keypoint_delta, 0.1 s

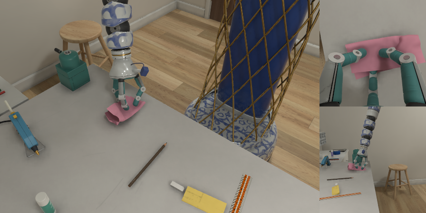R -100 602 637, 9 91 -41, -93 -7 -36, 28, tips 0 -23 146, 19 12 146, -17 11 143. Camera 618, 0 69 72, 100 -1 0

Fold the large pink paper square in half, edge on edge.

R488497492555490518503505494t500483501i515508501m482509504
